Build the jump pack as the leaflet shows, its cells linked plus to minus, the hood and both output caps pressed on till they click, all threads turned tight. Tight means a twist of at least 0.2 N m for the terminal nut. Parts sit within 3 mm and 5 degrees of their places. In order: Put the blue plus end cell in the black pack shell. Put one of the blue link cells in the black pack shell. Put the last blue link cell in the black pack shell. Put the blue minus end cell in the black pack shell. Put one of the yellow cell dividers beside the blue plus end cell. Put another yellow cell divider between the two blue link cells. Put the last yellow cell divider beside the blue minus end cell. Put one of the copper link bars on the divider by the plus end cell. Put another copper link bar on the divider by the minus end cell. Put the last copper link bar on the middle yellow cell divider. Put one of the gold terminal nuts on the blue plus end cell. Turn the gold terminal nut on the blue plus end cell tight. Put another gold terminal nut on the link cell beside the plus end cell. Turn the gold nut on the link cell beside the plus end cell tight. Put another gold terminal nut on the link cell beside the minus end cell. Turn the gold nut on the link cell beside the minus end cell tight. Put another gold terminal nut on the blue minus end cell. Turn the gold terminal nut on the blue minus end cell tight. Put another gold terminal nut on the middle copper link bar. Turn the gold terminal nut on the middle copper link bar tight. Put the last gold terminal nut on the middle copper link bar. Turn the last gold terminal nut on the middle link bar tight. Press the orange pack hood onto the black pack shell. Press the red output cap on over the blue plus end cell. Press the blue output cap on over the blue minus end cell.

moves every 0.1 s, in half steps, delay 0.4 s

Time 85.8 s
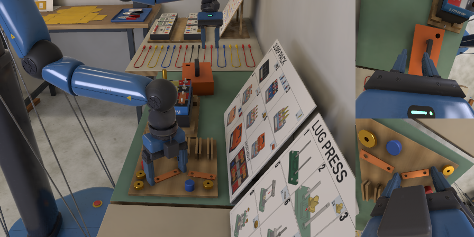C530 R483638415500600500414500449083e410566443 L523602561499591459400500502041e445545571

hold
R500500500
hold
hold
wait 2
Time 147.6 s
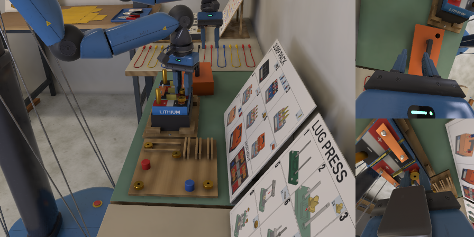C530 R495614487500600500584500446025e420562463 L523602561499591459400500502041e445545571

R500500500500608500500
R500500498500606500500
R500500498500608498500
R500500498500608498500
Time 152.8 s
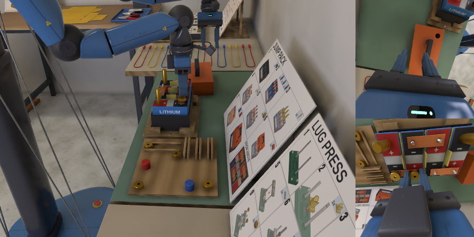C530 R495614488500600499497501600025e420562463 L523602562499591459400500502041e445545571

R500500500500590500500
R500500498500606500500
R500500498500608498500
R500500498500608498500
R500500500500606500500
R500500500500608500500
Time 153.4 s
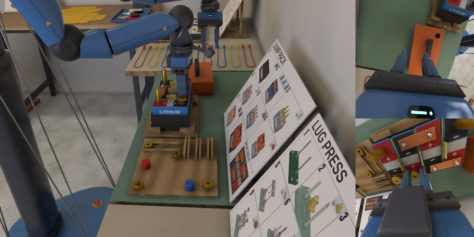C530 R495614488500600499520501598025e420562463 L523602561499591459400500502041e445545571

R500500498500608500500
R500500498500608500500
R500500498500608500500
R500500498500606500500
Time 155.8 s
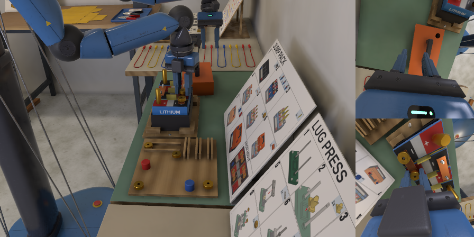C530 R495614487500600500412500548025e420562463 L523602562499591459400500502041e445545571

R500500498500500500500
hold
R498498500500492500500
R498498500500458500500
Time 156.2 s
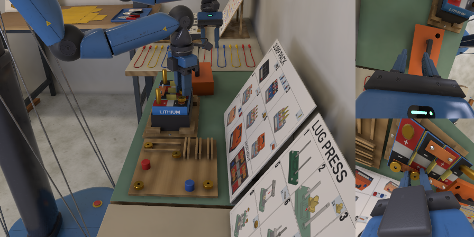C530 R495614488500600500444500583034e420562463 L523602561499591459400500502041e445545571

R500500500500420500500
R500500500500402500500
R500500500500400500500
R500500500500400500500
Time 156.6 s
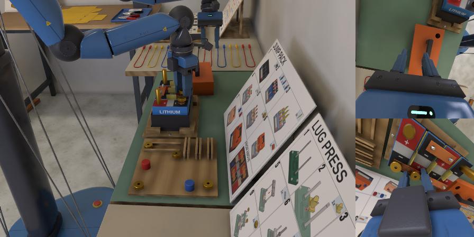C530 R495614487500600500442500582033e420562463 L523602561499591459400500502041e445545571

R500498500500398500500
R500498500500398500500
R498500500500400500500
R498500500500400500500
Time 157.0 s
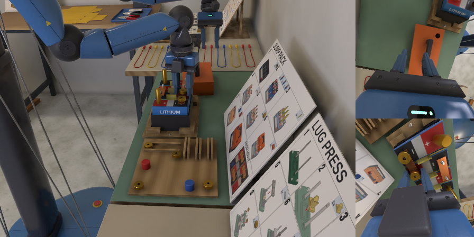C530 R495614487500600499404500528033e420562463 L523602562499591459400500502041e445545571

R500500500500398502500
R500498500500400502500
R500498500500400500500
R500500500500398500500
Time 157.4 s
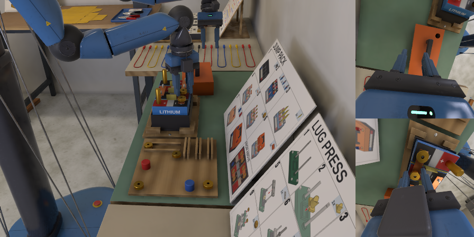C530 R495614487500600499412500453033e420562463 L523602561499591459400500502041e445545571

R500500500500398500500
R500498500500400500500
R500500500500400500500
R500500500500400500500
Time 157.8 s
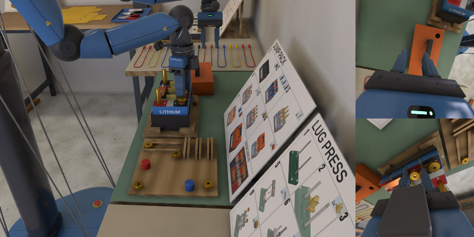C530 R495614487500600500469500405033e420562463 L523602561499591459400500502041e445545571

R500500500500400500500
R498498498500398500500
R498500498500398500500
R500500500500400500500
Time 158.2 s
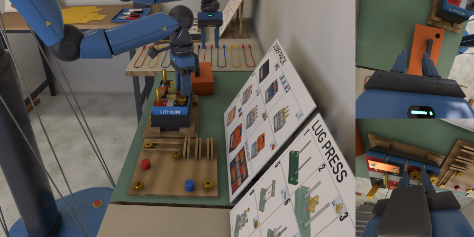C530 R496614487500600500544500410033e420562463 L523602561499591459400500502041e445545571

R500498500500406500480
R500498500500438500500
R500500500498474500500
hold
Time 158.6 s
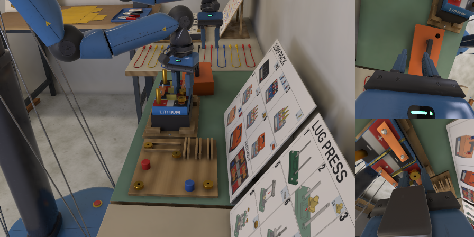C530 R495614487500600500590500457033e419562463 L523602561499591459400500502041e445545571

hold
hold
hold
R500500500500546500500
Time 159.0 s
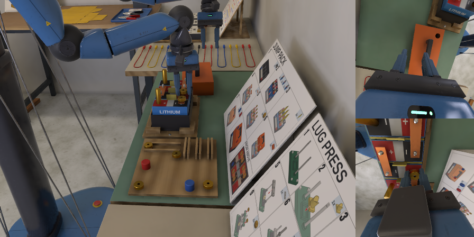C530 R495614487500600499599500513025e420562463 L523602561499591459400500502041e445545571

R500500500500590500500
R500500500500606500500
R500500500500608498500
R500500500500608498500
R500500500500606500500
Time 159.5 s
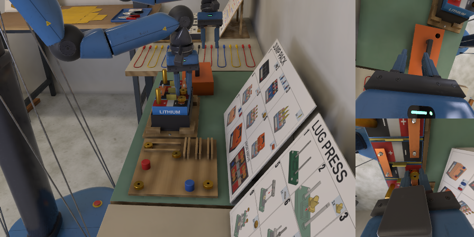C530 R495614487500600499600500499025e420562463 L523602561499591459400500502041e445545571

R500500500500606500500
R500500500500608498500
R502500500500608498500
R502500500500608498500
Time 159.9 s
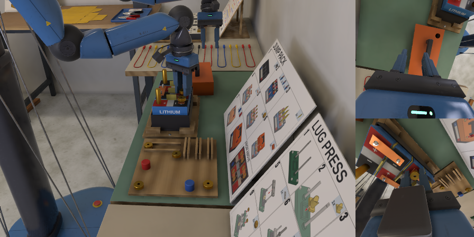C530 R495614487500600499568500427025e420562463 L523602561499591459400500502041e445545571

R502500500500608500500
R502500498500608500500
R502500498500608498500
R500500498500608498500
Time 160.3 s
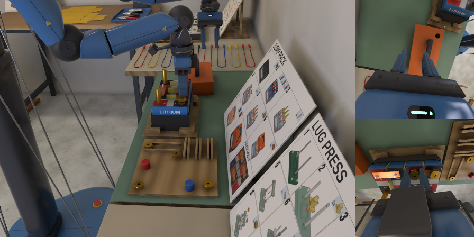C530 R495614488500600500494500400025e420562463 L523602562499591459400500502041e445545571

R500500500500608500500
R498500500500604500500
R500500500500586500500
R500500500500564500500
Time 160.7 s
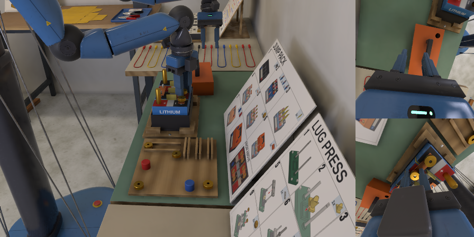C530 R496614487500600500423500436025e420562463 L523602562499591459400500502041e445545571

R500500500500542500500
R500500500500526500500
R500500500500514500500
hold
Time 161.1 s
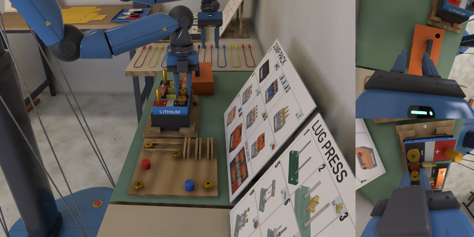C530 R495614487500600500400500498026e420562463 L523602561499591459400500502041e445545571

hold
R500498500500502500510
R500498500500502500509
hold
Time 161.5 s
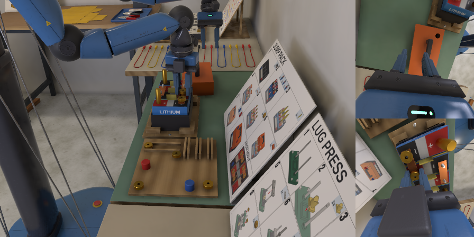C530 R495614487500600500403500526025e420562463 L523602562499591459400500502041e445545571

hold
hold
hold
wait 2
R497478496
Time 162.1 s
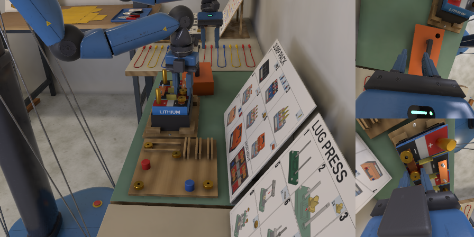C530 R495614487500600500404500527031e420562463 L523602561499591459400500502041e445545571

R495460487
R485468456
R472488426500500500503
R465508411
R466518407
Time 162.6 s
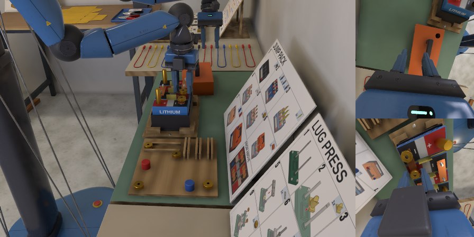C530 R495612487499600500404500527034e420562463 L523603561499591459400500502041e445545571

R466524407
R467526409498496500500
R467528409498478500500
R467528409500456500500
